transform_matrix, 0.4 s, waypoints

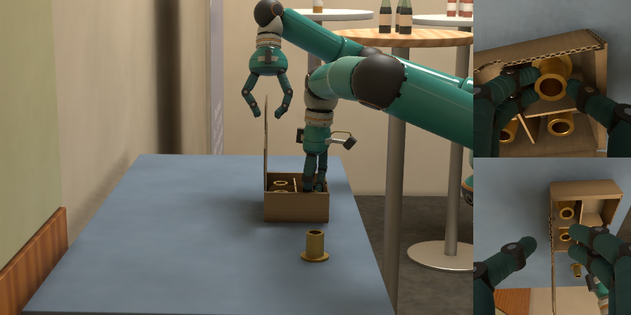R 618 -75 203, -5 38 -93, -99 -14 0, 31, tips 0 -24 145, 12 24 146, -12 24 147. L 502 72 58, 9 -2 -100, 13 99 -1, 23, tips 0 21 145, 12 -19 146, -12 -19 147. Base. Camera 355 1699 510, 18 -96 -23, -98 -19 0
right matrix: 0.131 -0.990 -0.049 0.618 -0.916 -0.140 0.375 -0.075 -0.378 -0.004 -0.926 0.203; gripper: 0.031; thumb: 0.000 -0.024 0.145; index: 0.012 0.024 0.146; middle: -0.012 0.024 0.147
left matrix: -0.988 0.130 0.089 0.502 0.129 0.992 -0.019 0.072 -0.090 -0.007 -0.996 0.058; gripper: 0.023; thumb: 0.000 0.021 0.145; index: 0.012 -0.019 0.146; middle: -0.012 -0.019 0.147
base: 0.000 0.000 0.000

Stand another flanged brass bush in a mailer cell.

right matrix: 0.129 -0.990 -0.050 0.618 -0.918 -0.139 0.371 -0.076 -0.375 -0.002 -0.927 0.203; gripper: 0.030; middle: -0.012 0.024 0.146
left matrix: -0.988 0.129 0.089 0.502 0.128 0.992 -0.019 0.073 -0.090 -0.007 -0.996 0.059; gripper: 0.027; thumb: 0.000 0.024 0.145; index: 0.012 -0.022 0.146; middle: -0.012 -0.021 0.147
base: 0.000 -0.001 -0.001
